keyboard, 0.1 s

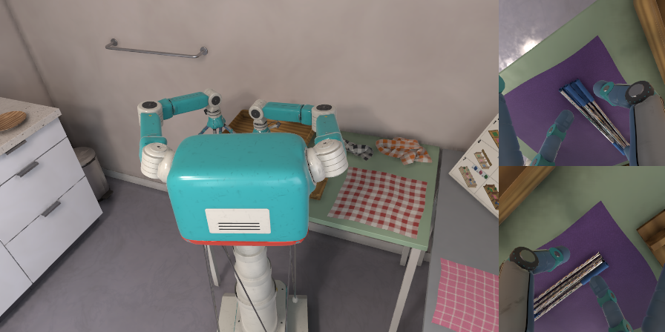R -29 1027 1389, 1 100 0, -32 0 -95, 32, tips 0 -25 123, 96 0 108, 0 21 124, -96 0 109. L -230 994 1463, 0 100 -1, 21 1 98, 32, tips 0 24 123, 96 0 109, 0 -21 123, -96 0 109. Base. Camera 1095, -6 62 78, 100 9 0

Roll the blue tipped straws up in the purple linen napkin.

R> a1 f1 w1 x6 thumb 0 1 2 index 1 0 0 middle 0 7 4 ring -2 0 -2 L> d2 f3 w1 x7 thumb 0 1 3 index 2 0 -2 middle 0 -12 5 ring -2 0 -2
